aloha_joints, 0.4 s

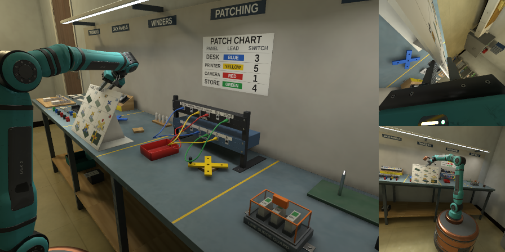R joints 19 6 88 48 91 -56, 726 -58 1074, 18 73 -66, -62 60 50, 26. Base. Camera -508 -619 1284, 95 7 -31, 7 -100 0
[0.339, 0.111, 1.542, 0.841, 1.590, -0.972, 0.23, 0.000, 0.000, 0.000]

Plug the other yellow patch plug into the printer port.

[0.347, 0.130, 1.482, 0.842, 1.624, -0.946, 0.26, 0.000, 0.000, 0.000]
